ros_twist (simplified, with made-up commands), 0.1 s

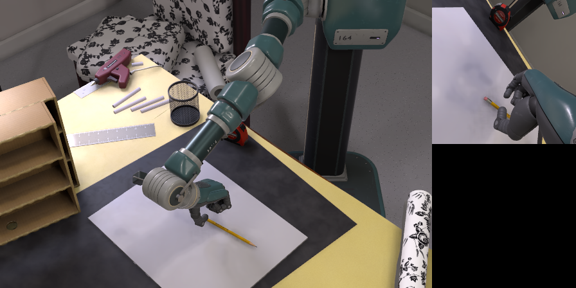R 561 -355 34, 8 20 -98, -83 55 5, 9, tips 18 30 106, 18 64 108, 6 43 74, -10 40 66, -21 39 60. Camera 1496 -275 1209, -70 -5 -71, -4 100 -3

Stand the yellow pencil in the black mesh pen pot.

twist: {linear: {x: -0.003, y: -0.006, z: -0.083}, angular: {x: 0.00, y: 0.00, z: 0.00}}
gripper: {position: 0.009}
thumb: {thumb_x: 0.000, thumb_y: 0.000, thumb_z: 0.000}
index: {index_x: 0.000, index_y: 0.000, index_z: 0.000}
middle: {middle_x: 0.000, middle_y: 0.000, middle_z: 0.000}
ring: {ring_x: 0.000, ring_y: 0.000, ring_z: 0.000}
little: {little_x: 0.000, little_y: 0.000, little_z: 0.000}
